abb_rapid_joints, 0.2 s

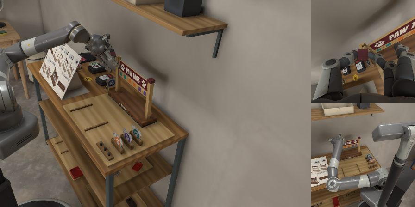R joints -59 96 -111 113 -39 -81 -60, 749 -24 317, 76 -23 -61, -61 -57 -55, 25, tips 0 -26 175, 30 95 177, 0 22 177, -30 95 176. Torso joints 826. Base. Camera -377 -841 937, 75 33 -57, 47 -88 10
MoveAbsJ [-58.7,96.1,-111.5,113.1,-38.9,-81.5,-59.7], vmax, fine, tool0;
g_MoveTo 25.0;
Set_thumb [0.0,-26.3,174.8];
Set_index [30.3,94.8,176.5];
Set_middle [0.0,21.9,177.1];
Set_ring [-30.3,94.7,176.0];
Set_torso [826.5];
Set_base [0.0,0.0,0.0];

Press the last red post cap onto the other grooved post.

MoveAbsJ [-55.7,101.8,-115.3,110.5,-37.0,-80.7,-72.4], vmax, fine, tool0;
g_MoveTo 10.5;
Set_thumb [0.0,-0.7,164.0];
Set_index [30.3,94.5,176.7];
Set_middle [0.0,-16.8,157.4];
Set_ring [-30.3,94.4,176.2];
